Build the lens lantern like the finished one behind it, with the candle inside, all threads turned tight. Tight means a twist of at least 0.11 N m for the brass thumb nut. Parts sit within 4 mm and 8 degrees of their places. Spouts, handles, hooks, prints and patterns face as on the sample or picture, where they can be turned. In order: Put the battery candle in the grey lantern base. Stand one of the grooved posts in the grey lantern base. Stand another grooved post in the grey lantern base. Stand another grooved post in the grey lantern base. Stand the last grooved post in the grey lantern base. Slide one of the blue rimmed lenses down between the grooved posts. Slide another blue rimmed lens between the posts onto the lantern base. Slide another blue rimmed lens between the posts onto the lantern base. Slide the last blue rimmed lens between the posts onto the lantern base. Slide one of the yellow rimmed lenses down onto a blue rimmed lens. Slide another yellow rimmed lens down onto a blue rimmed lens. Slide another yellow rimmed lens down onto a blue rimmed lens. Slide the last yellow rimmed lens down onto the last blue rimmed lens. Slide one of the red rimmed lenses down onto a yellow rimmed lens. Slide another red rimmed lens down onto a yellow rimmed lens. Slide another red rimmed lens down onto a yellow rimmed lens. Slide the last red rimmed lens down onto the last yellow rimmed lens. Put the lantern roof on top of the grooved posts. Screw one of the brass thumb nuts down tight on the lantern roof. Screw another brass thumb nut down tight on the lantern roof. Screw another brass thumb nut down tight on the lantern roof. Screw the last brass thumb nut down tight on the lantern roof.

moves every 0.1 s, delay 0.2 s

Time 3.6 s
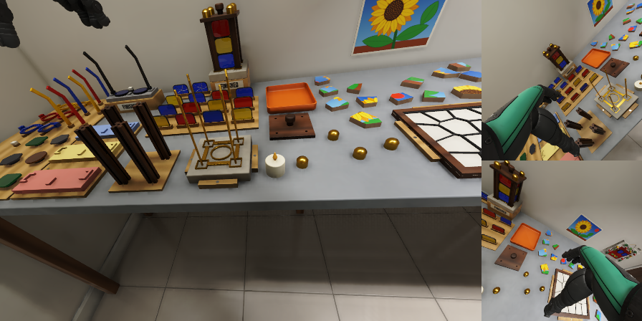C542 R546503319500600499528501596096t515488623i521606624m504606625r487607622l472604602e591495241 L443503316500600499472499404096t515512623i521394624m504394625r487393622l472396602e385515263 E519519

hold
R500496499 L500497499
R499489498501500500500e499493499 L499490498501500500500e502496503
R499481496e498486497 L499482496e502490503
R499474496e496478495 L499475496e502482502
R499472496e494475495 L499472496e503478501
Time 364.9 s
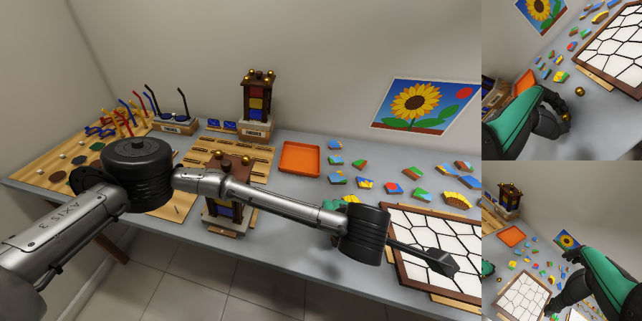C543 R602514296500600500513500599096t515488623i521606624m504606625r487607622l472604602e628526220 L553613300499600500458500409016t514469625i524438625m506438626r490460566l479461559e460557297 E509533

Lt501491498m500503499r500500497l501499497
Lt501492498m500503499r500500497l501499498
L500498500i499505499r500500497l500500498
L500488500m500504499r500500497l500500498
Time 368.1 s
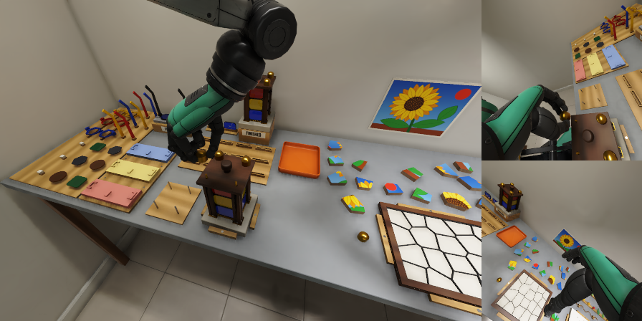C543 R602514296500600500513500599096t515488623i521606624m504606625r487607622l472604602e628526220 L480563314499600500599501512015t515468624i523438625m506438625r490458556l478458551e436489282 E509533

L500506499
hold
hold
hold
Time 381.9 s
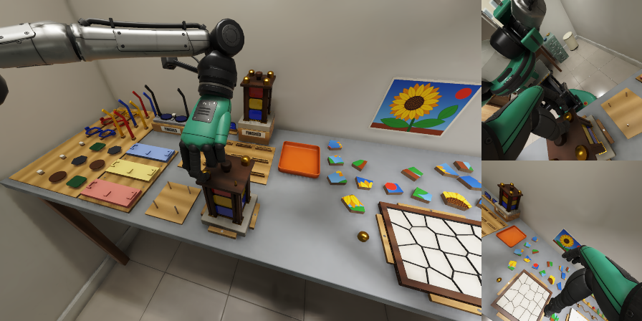C543 R602514296500600500513500599096t515488623i521606624m504606625r487607622l472604602e628526220 L480569314500600500501500600022t514472624i524434625m506435625r490459557l478459553e418514292 E509533

L499499500500441499500r500500503
L499499499500441499500r500500502l501501504e456501469
L499500499500441499500r500500502
L499500499500441499500r500500502
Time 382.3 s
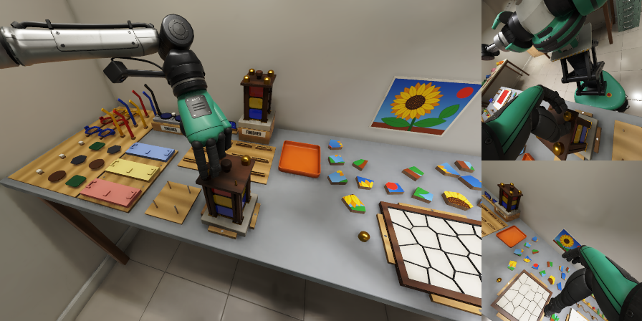C543 R602513296500600500513500599096t515488623i521606624m504606625r487607622l472604602e628526220 L480568314499600499435500576024t515473624i524434625m506434625r490460562l478461558e402515281 E509533

L499500499500441499500r500500502
L500499499501443499500r500500502
L500499499501448499500r500500502
L501499499501452499500
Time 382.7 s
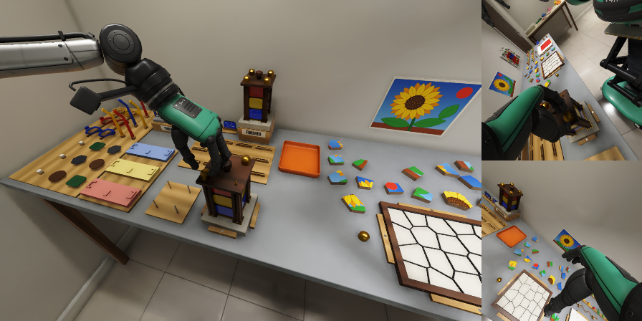C543 R602513296500600500513500599096t515488623i521606624m504606625r487607622l472604602e628526220 L480569314499600499400499504024t515473624i524434625m506434625r490460564l479461559e388517267 E509533

L501500499500454500500e494497489
L501500499500454500500e498501498
L500500499500453500500e504503508
L500500500500449500500
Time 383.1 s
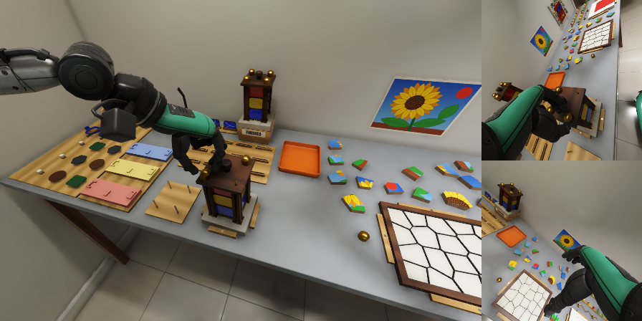C543 R602514296500600500513500599096t515488623i521606624m504606625r487607622l472604602e628526220 L479569314499600499420499440024t515473624i524434625m506434625r490460566l479461559e385517262 E509533

L501499500500445500500
L501499500500443500500
L501500500500442501500
L501500500500441501500e556468532
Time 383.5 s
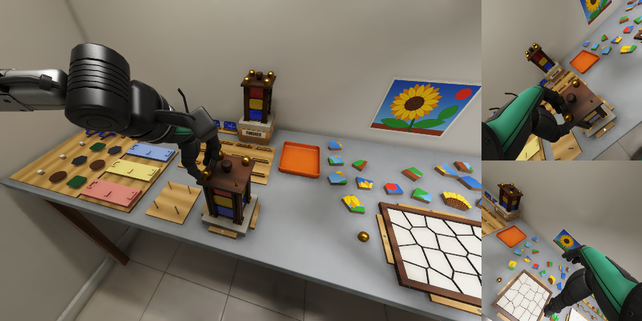C543 R602514296500600500513500599096t515488623i521606624m504606625r487607622l472604602e628526220 L479569314500600500489500401024t515473624i524434625m506434625r490460566l479461559e393510270 E509533

L501500500500440501500e561467526
L500500500499440501500
L500499499499440501500e553485518
L500501498499441501500e549486511
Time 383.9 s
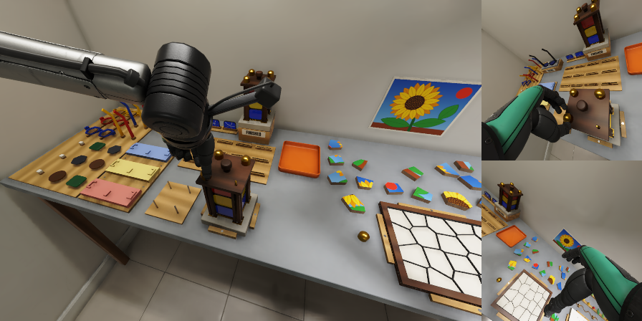C543 R602514296500600500513500599096t515488623i521606624m504606625r487607622l472604602e628526220 L480569314501600501565500424024t515473624i524434625m506434625r490460566l479461559e415499281 E509533

L500501499499442501500e547480501
L500502500499450501500e536486500
L501503500500461500500
L500506500500478500500
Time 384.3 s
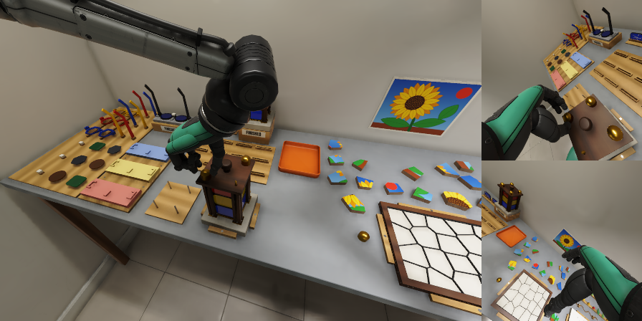C543 R602514296500600500513500599096t515488623i521606624m504606625r487607622l472604602e628526220 L480569313500600500599500485024t515473624i524434625m506434625r490460566l479461559e432492284 E509533

L499507500
L499504500499499500500
hold
L500500499500500500500
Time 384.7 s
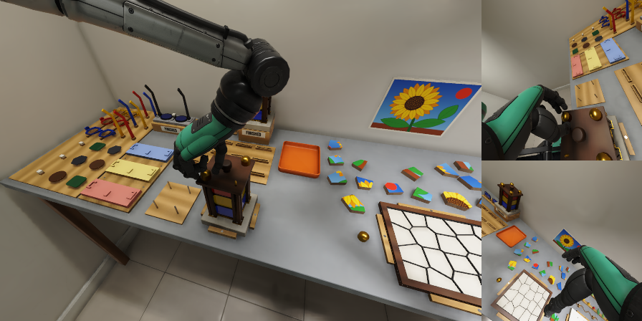C543 R602514296500600500513500599096t515488623i521606624m504606625r487607622l472604602e628526220 L480571314499600500599501512024t515473624i524434625m506434625r490460566l479461559e435494286 E509533

hold
hold
L500501500t500496500i500505500m500504500
L500503500
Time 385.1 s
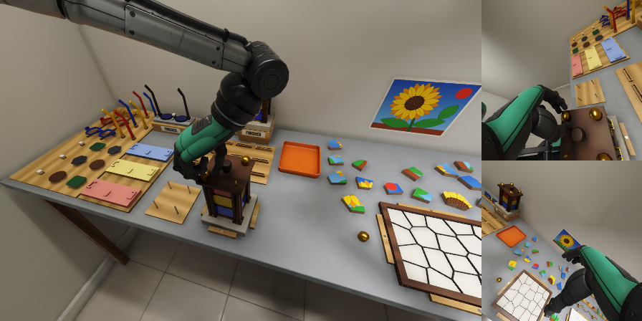C543 R602514296500600500513500599096t515488623i521606624m504606625r487607622l472604602e628526220 L480572314499600500599501512024t515473624i524434625m506434625r490460566l479461559e435494286 E509533

Li500505500m500504500
L500501500500502500500t500502500i500504500m500504500
L500500500500513500500t501495499i499503499m500502499
L500500500500526500500t502483495i498509497m500507497r500500498l500499498e493494494
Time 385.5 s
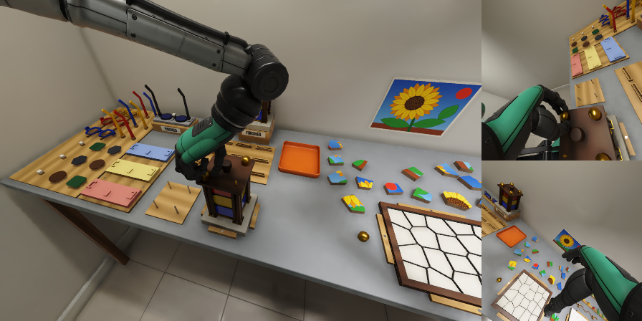C543 R602514296500600500513500599096t515488623i521606624m504606625r487607622l472604602e628526220 L480572314499600500599501511017t515470624i524438626m506438625r490460566l479461559e435494286 E509533

L500499500500541500500t503472489i497514494m499512494r500500497l501500497
L500499500500552500500t503471488i497515494m499512494r500500497l501500497
L499499500500557500500t503471488i497516494m500513494r500500497l501500498e464497486
L499499500500558500500r500500497l501500498
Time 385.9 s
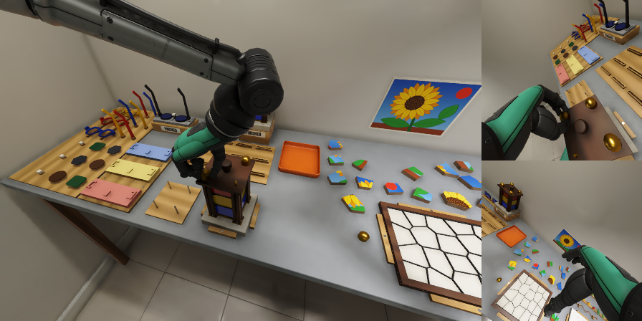C543 R602514296500600500513500599096t515488623i521606624m504606625r487607622l472604602e628526220 L480573314499600500587501451013t516467623i523440625m505440624r490460563l479461556e428493283 E509533

L499499500500558500500t502472488r500500497l500500498e445517486
L500499500500559500500t502473489i498515495m499511495r500500497l500500498
L500499500500559499500t501475490i498514495r500499497l500500498
L499499500500558499500t501477491i498513495m499510495l500499498e439547474
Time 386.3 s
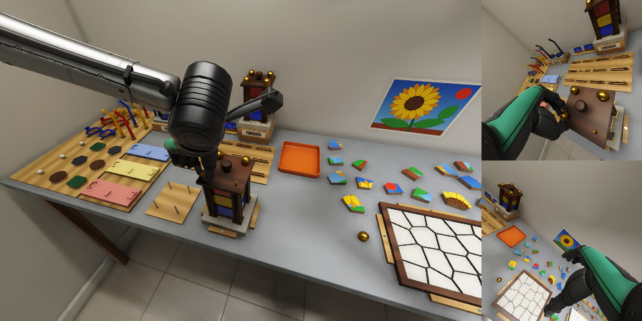C543 R602514296500600500513500599096t515488623i521606624m504606625r487607622l472604602e628526220 L480573314499600500524500403013t515468624i524440625m506440624r490460559l479461554e408498277 E509533

L499499500501556500500t502479492i498511495m500509496r500499498l500499498
L499499501501554500500t502481493i498511496m500508497
L499499501500552500500i498510496r500499499l500499499
L499499501500549499500t501480493i498511496
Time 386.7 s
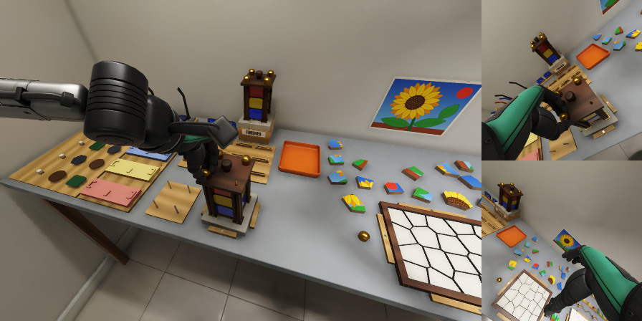C543 R602513296500600500513500599096t515488623i521606624m504606625r487607622l472604602e628526220 L480573314499600500457499410013t515468624i524440625m506440624r490459557l479460552e388515266 E509533

L500499502500547499500r499499499l500499499
L500499502499547500500e500515507
L500499502499549500500e506517517
L500499502499553500500t500480493m500508496r500498499
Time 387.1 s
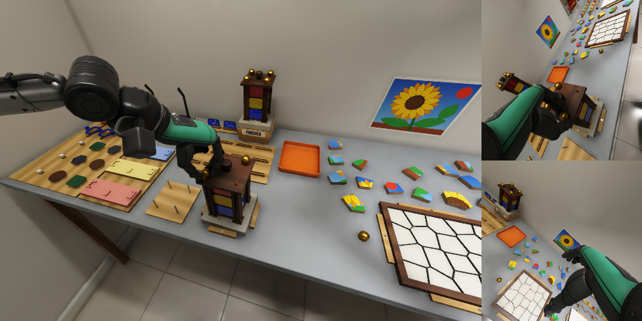C543 R602513296500600500513500599096t515488623i521606624m504606625r487607622l472604602e628526220 L479573314499600500410499457013t516468624i524439625m505440625r490458556l478458551e384523264 E509533

L501500500498557500500
L503500499498559501500t495483494i497516495m501504498
L503500499498560501500t494487495i497515495m501503498
L502499499499560501500t497485495m501505498e540498537
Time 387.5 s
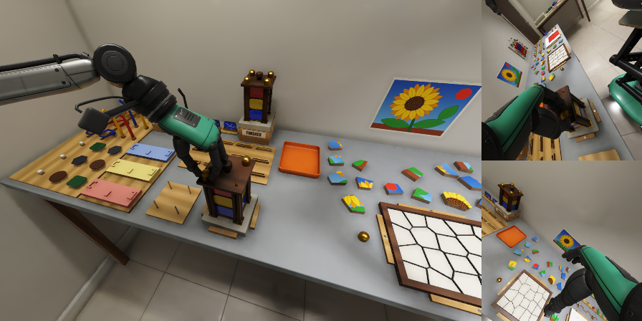C543 R602514296500600500513500599096t515488623i521606624m504606625r487607622l472604602e628526220 L480573314500600500409500541012t516467624i524438626m505441624r490457555l478458551e391527275 E509533

L501499499499560500500t499484494i498512496
L502499500499559501500t500483494m501507497e545496530
L502499500499559501500e547492526
L502499499500559501500
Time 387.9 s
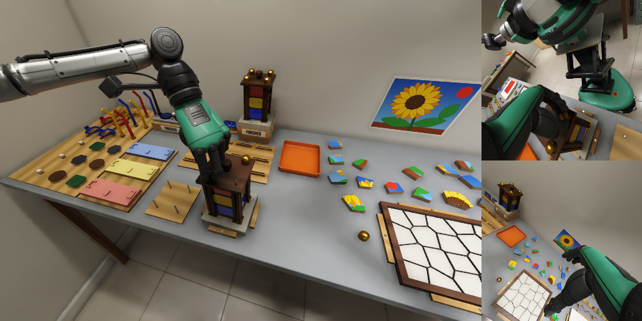C543 R602514296500600500513500599096t515488623i521606624m504606625r487607622l472604602e628526220 L480572314501600499468501595012t513467624i525439625m506439625r490457555l478458551e407526289 E509533

L501499498500558501500e537490514
L501499499500550501500e531479507
L501499499500539501500t502484494m500507497e523472501
L500499499501523501500
